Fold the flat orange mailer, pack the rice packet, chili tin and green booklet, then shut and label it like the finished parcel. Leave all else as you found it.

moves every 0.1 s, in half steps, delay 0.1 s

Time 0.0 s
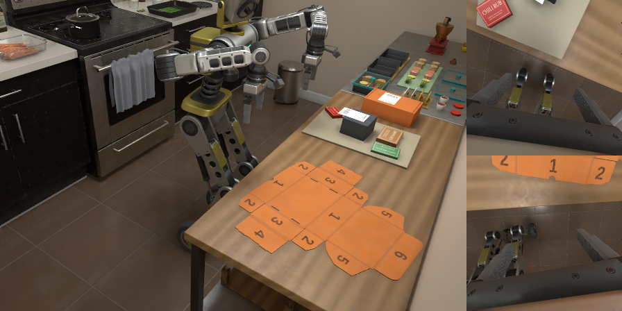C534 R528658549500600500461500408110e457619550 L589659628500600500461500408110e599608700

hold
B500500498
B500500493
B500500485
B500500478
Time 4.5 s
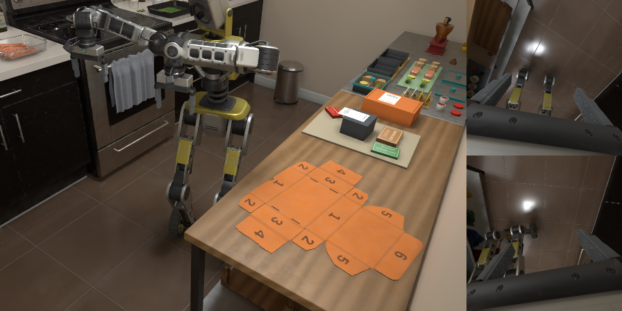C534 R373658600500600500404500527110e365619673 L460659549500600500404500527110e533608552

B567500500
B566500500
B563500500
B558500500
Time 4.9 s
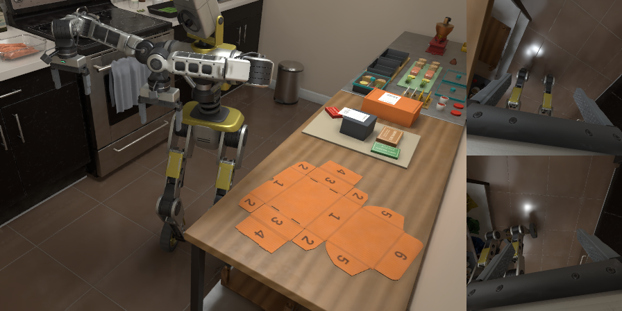C534 R366658572500600500404500527110e357619645 L452659521500600500404500527110e525608525

B551500500
B543500500
B534500500
B523500500
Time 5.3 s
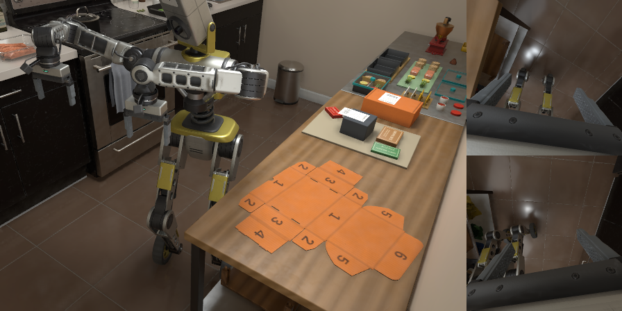C534 R360658551500600500404500527110e351619623 L446659501500600500404500527110e519608503

B511500500
B503500502
B499500508
B499500517
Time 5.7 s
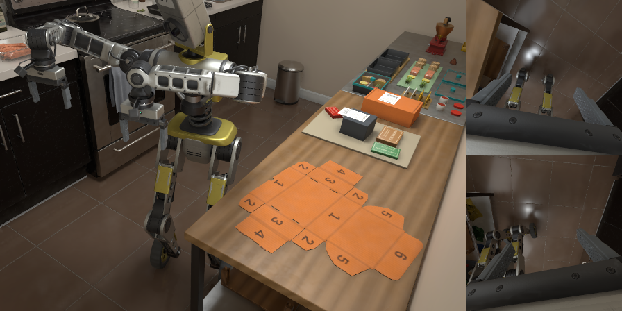C534 R359658547500600500404500526110e349619616 L446659496500600500404500526110e517608496

B500500525
L501500499 B501500533
R500500497 B501500540
B500500548
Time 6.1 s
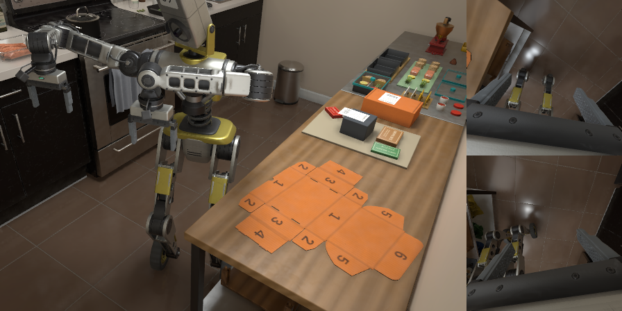C534 R363658537500600500402500518110e348619608 L454659494500600500402500518110e524608500

B500500554
B500500560
B500500566
R501500499 L501500499 B500500571
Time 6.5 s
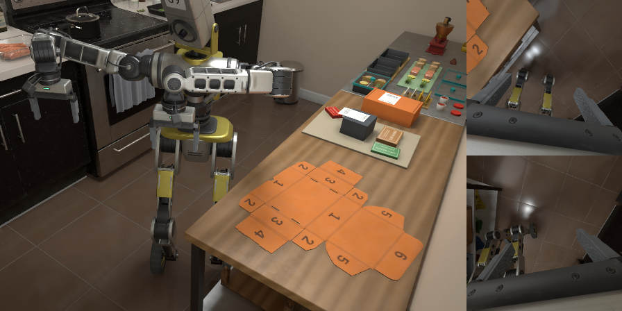C534 R374658519500600500400500502110e347619587 L471659492500600500400500502110e538608509

B500500575
B500500578
B500500581
B500500583
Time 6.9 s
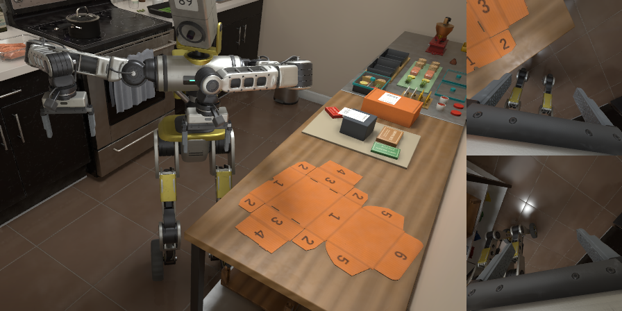C534 R394658498500600500402500479110e352619558 L494659493500600500402500479110e555608525

L501500501 B500500583
B500500583
B500500583
B500500581
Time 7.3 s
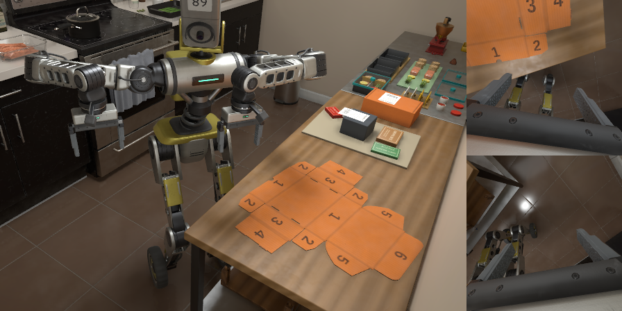C534 R416658482500600500409500458110e364619529 L515659500500600500409500458110e570608547

B500500578
B500500575
B500500571
B500500567
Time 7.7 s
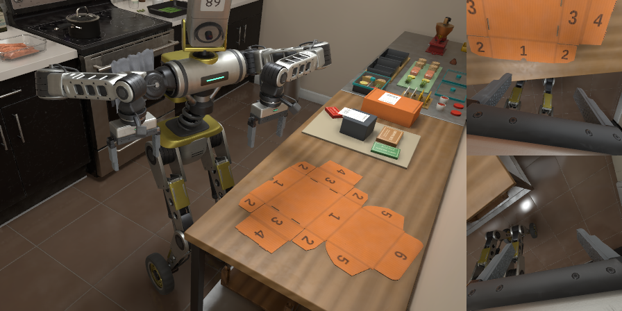C534 R448658470500600500423500436110e382619504 L538659513500600500423500436110e578608570

L499500499 B500500561
B500500555
B500500548
B500500541
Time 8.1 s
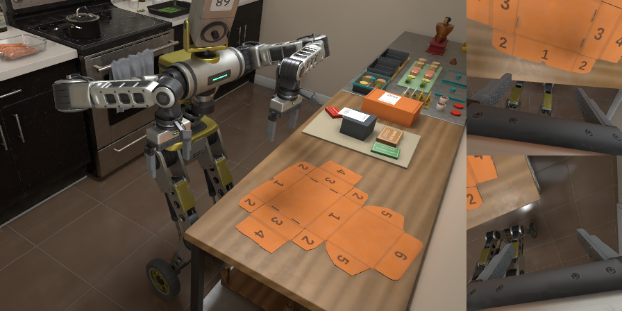C534 R470658467500600500436500423110e401619488 L551659526500600500436500423110e581608589

B500500534
R497500500 B500500526
L499500499 B500500517
R497500500 B500500509
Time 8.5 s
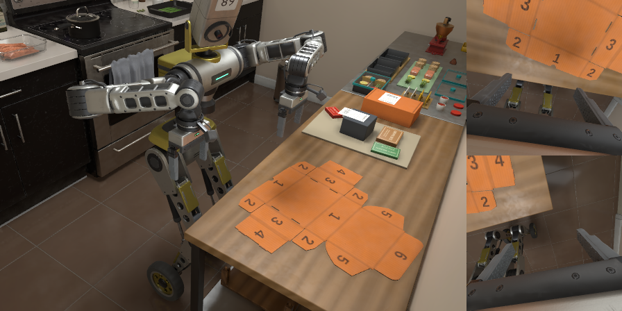C534 R482658467500600500444500417110e412619481 L557659533500600500444500417110e580608601

hold
hold
hold
R500500500 L530536516499506501500
L562572533497512503500
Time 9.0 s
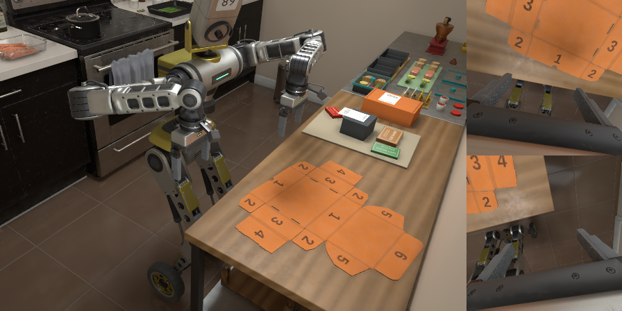C534 R482658467500600500444500417110e413619480 L558659533500600500444500417110e580608602

L577588541496514504500
L576584540497516503500
L572584538497516503500
L567580536496514501500
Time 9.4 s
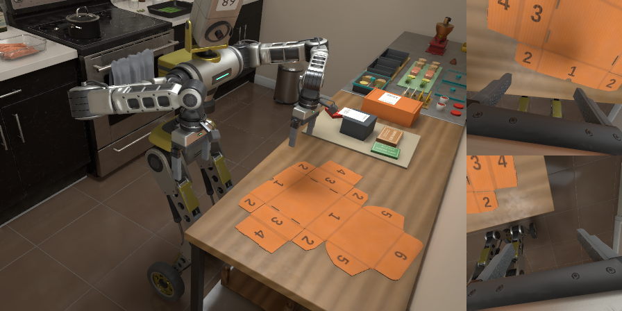C534 R483658467500600500444500417110e413619480 L572676541498600498436497423110e588619613

L543550524
L515516508
hold
hold
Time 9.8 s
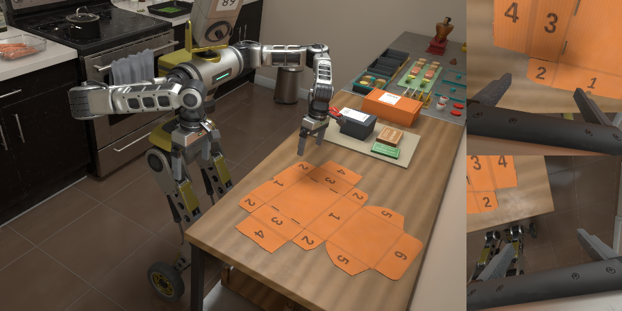C534 R483658467500600500444500417110e413619480 L581687546496600496432495427110e590626620

hold
R500502500
R503506500501502499500
R506512500504504496500
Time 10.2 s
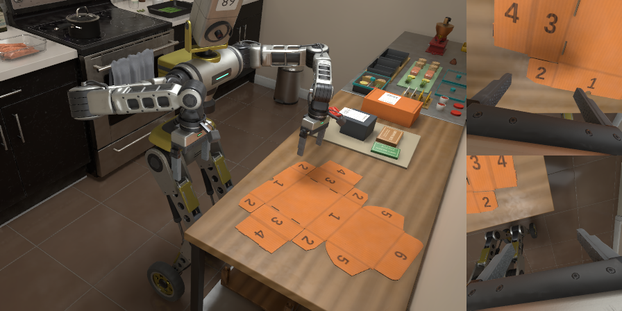C534 R482658467500600500444500417110e413619480 L581687546497600496432495427110e590626620

R508518500506508495500e500522494
R513522502507510493500e503530492
R518528505510510493500e506534489
R524534508510510493500e511534488
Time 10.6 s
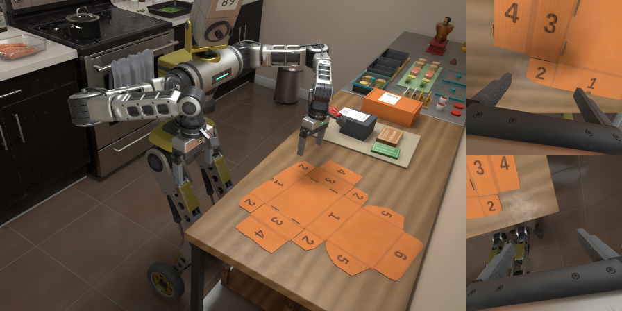C534 R485662468504600505440507421110e414623479 L581687546497600496432495427110e590626620

R531538510512510492500e515540484
R537540515512510492500
R546538518512508492500
R551540524513508494500e534542478
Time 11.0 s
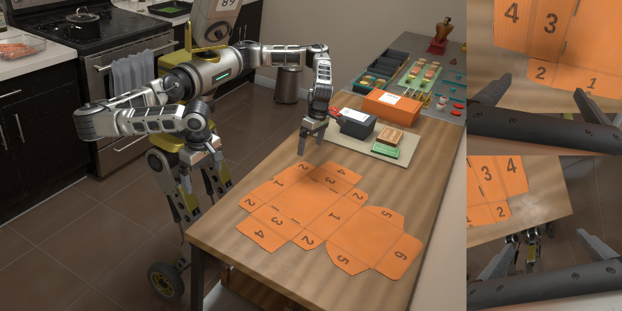C534 R492670470510599513435517426110e417632476 L581687546497600496432495427110e590626620

R558538529512506495500e542540475
R562534533510504496500e547528477
R565530536507502499500e557518476
R564528539506500500500e558510478
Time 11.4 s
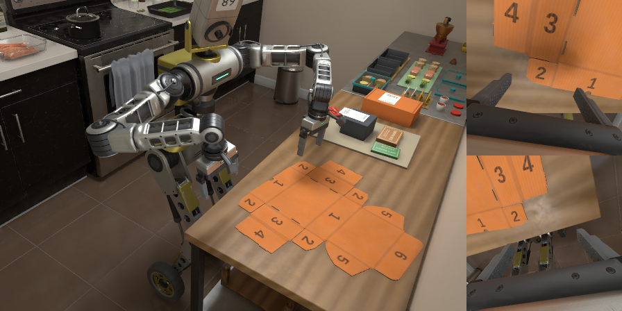C534 R505678477514597521432525431110e425640471 L581687546497600496432495427110e590626620

R562524539501498501500e562502479
R557520537498498504500e562498482 Le499492499
R553518536496498504500e562490485
R546516534493498504500e556482487
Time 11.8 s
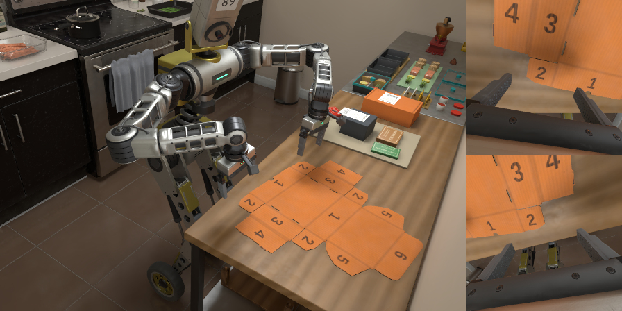C534 R518683485511597522433523430110e439641467 L581687546497600496432495427110e590625620

R540512526491500505500e553476490
R533510522490500507500e550472493
R527508516488500505500e544474495
R522508510487500504500e538474498 Le500500500
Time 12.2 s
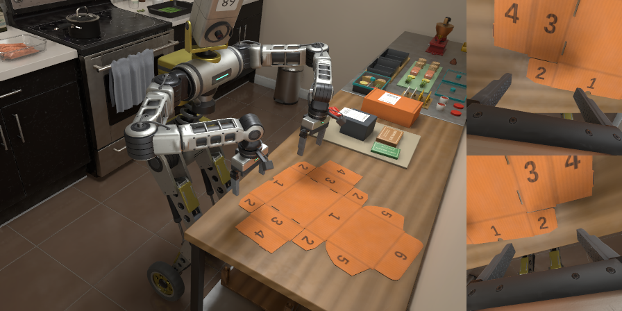C534 R526686491507599515432515428110e451636465 L581687546497600496432495427110e590625620

R518506505488500505500e535474501
R513504502490500504500e525476501
R508502500491500502500e521480503
R506502500493500501500
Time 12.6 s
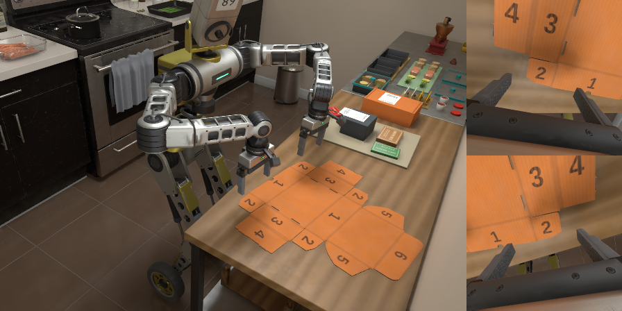C534 R529687492504600507432508427110e458631465 L581687546497600496432495427110e590625620

hold
hold
hold
R495534497500500500460 L504534504501500501460
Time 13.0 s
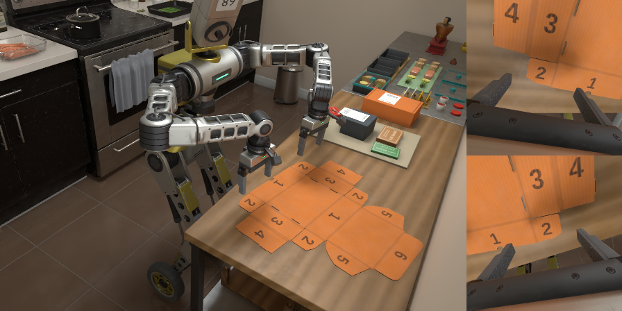C534 R530687492504600504432505427110e460629465 L581687546497600496432495427110e590625620

R492570494e493518498 L508570509
R493586493 L508586509
R495578494 L505580506
R496562498 L503562503
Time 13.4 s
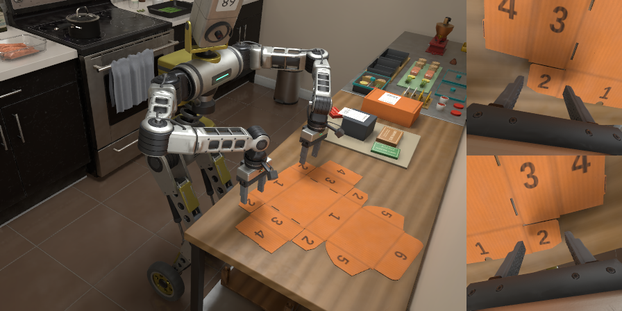C534 R529701491504600504432505427070e459633465 L583701548496600497432495427070e591631620

R500544500 L500544500
R505522506 L495522494
R509508510 L489506491
R511504512503500500500 L488502489
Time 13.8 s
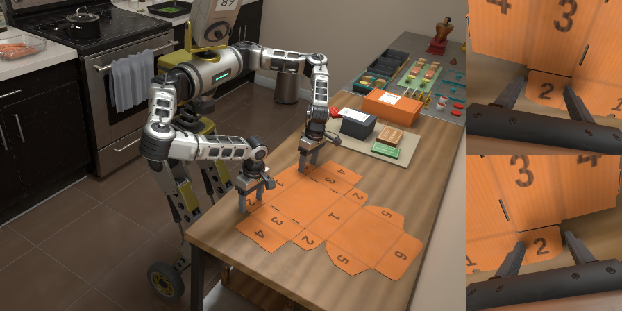C534 R529708491503600502431504427071e461636465 L583708548497600497432496427071e591636619

R509498510 L489496491497502503500
R505492506 L493490495
R503486506 L496486501
R497488521501496499500 L485488522499496501500
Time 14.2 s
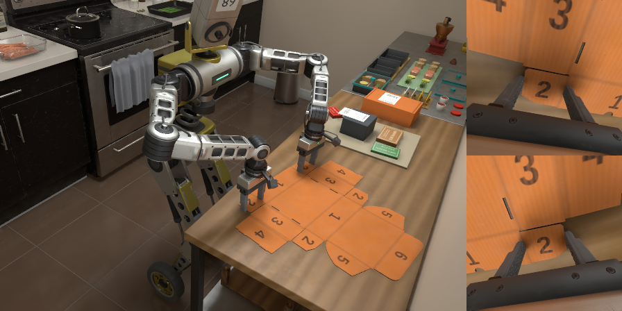C534 R530707492503600503431504427071e462636465 L582707547497600497431496427071e591635618

R494494538501492499500 L473494545499492501500
R493496549501490499500 L468496558499490501500
R492498551501490499500 L468498561499490501500e504488555
R492498551501490499500 L467498562500490503500
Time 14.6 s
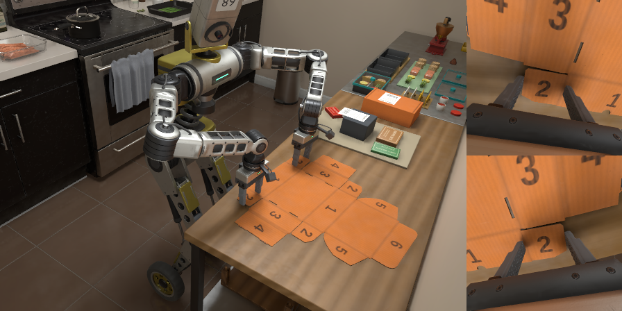C534 R528706499502600504435504424071e463636465 L577706557497600496436495424071e592634626

R492498551501490499500 L466498560500492503500
R494498551501490499500 L467498559500490500500
R494498551501490499500 L467498559500490500500
R493498552501490499500 L467498559499490501500
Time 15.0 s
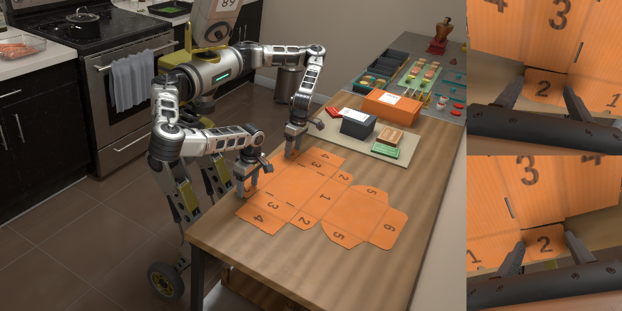C534 R526706509502600504441504419071e466637466 L570706570498600496441496419071e592633638

R493494549503490497496e524494506 L469496555497492503496
R501474537510492493500 L476476530491494508500
R510454526519496485493 L482454500482498513493
R513448521527500482500 L485446484473500518500
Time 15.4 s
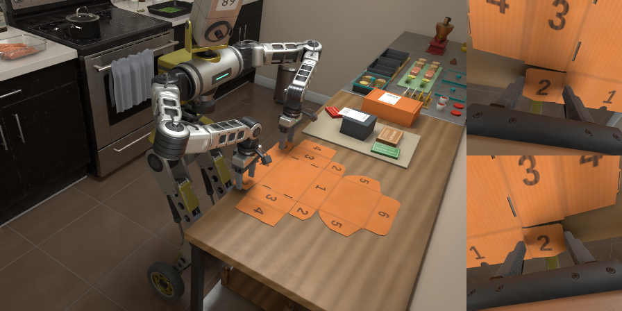C534 R524703516504600507445508417064e469635466 L566703580495600493446492416063e590632649

R517450528532500479491 L480450475468502521491
R518458532535498476500 L479460473466502522500
R521470535538498477490 L478472469466500525491
R521480535537498478500 L476480468466500525500
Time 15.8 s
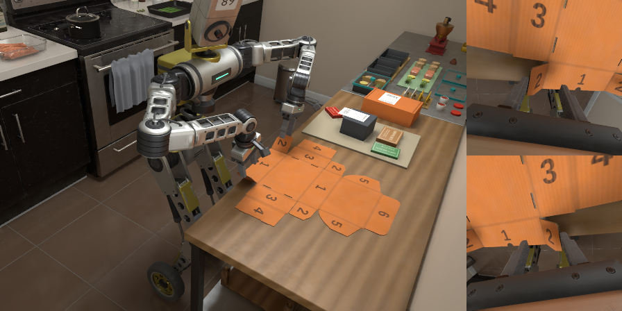C534 R527692519518595526448532421047e459634465 L563692576483595473448468421048e586631660

R522492537535500479490 L476490468468500524490
R525502540529500482500 L474500465472500520500
R526512541522500486495 L472510460479500516495
R525526542513500494500 L471526459488502511500e514510471
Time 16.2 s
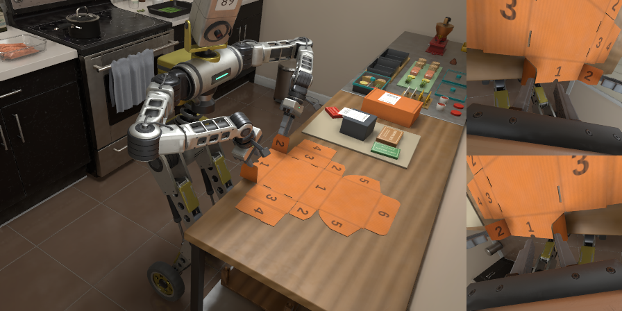C534 R531688527530584546454555430031e453637465 L559688569471584454454445430031e584634666

R526530541e544510501 L474530459496500504500
R522534534497500500500 L478532466501500499500
R517542525493500504500 L483544475506500495500
R511552515490500507500 L489552485510500493500
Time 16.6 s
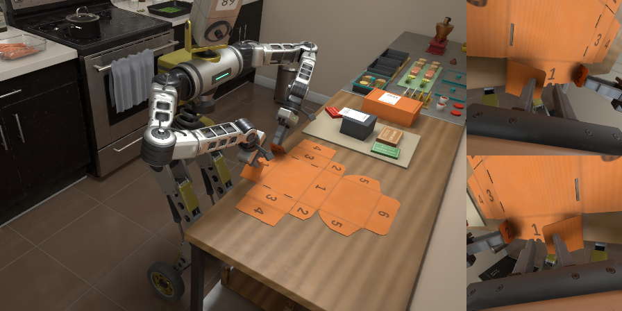C534 R536695535531583547455556431031e461640465 L554695561469582453455443431032e587636658

R505552506488500508500 L495552494512500492500
R500534503 L499532499
R500506500496500501506 L500506500503500497506
R500466500491500505500 L501466499509498495500
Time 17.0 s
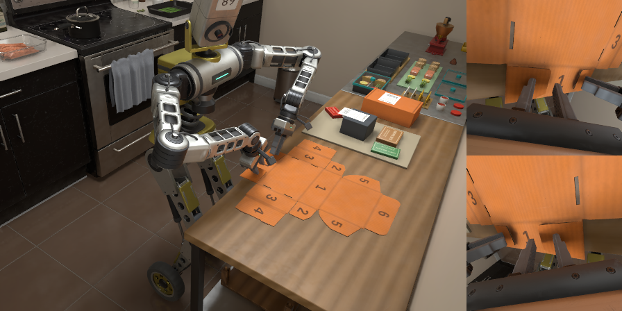C534 R537703536527586542453550428032e468643467 L552703560472586458452450428033e589639650

R500430497485500511509 L501428499515498492508
R502408496484500512500 L504408499516500488500
R501416486482500513511e529438509 L514416504518502487512
R509442457478500514500e525446510 L542442508522500486500
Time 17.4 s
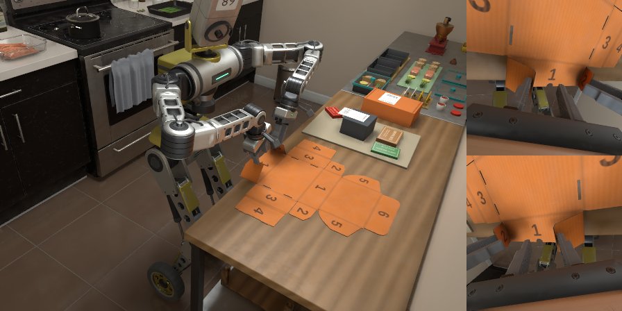C534 R537688536521592533450539423056e473635467 L553688560479592467450461423057e590631646

R518468427475500517507e518462508 L572468511526500484506
R527484414476500516500e514474506 L590484508525500486500
R535492413479500513500 L593492502521500487503e499480484
R543500416485500511500 L595500495515500489500e500488479
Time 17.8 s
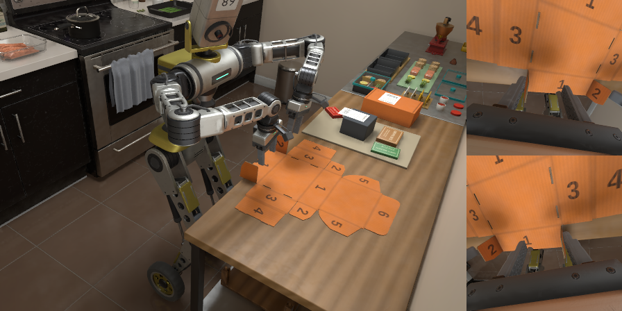C534 R542682520510598516446519418064e477626469 L569682562489598484447480418066e590623642

R549506416490500507505 L597506488510500491500e501496477
R551508416491500505500 L597508486509500492500
R551508416491500505500 L597508486509500495504
R553518421491500505500 L592518482507500496500
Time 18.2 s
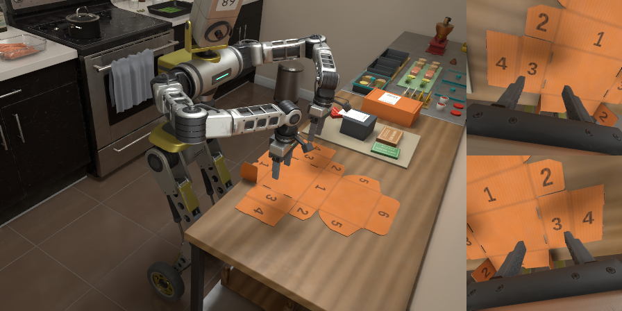C534 R552682502505600508446510417069e482626470 L590682560494600493446491416070e590622637

R554530428493500504500 L586530479506500495500
R554546438 L578546473
R551554452 L567554473
R531540472 L541540482
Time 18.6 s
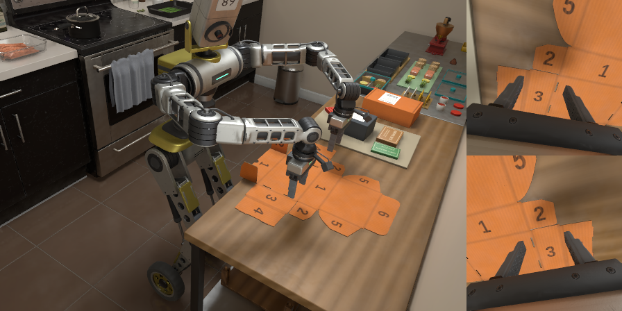C534 R564690488502600505445505416069e491629474 L608690555496600496446495416070e591626628

hold
hold
R501498501
hold
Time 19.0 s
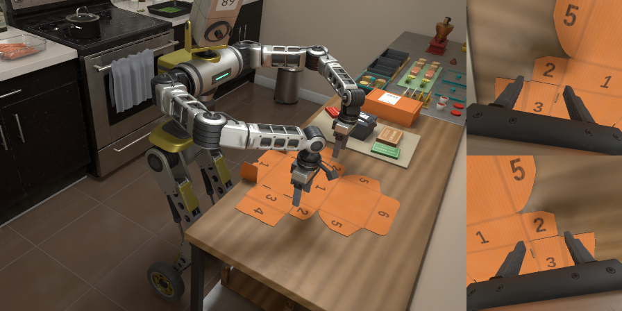C534 R566693485502600505445505416069e494632476 L611693554497600496445495416070e591629624

hold
hold
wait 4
R503540500 L499540493
R506578500 L499576490
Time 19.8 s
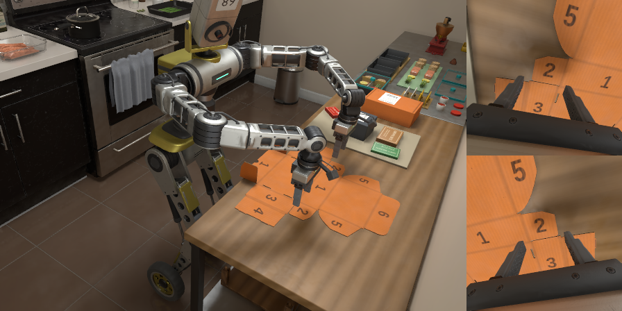C534 R567693485502600505445505416069e494632476 L611693554497600496446495416070e591629624

R504580502 L498580491
R501556501 L499556496
R504528507 L493528493
R508508512 L491508487
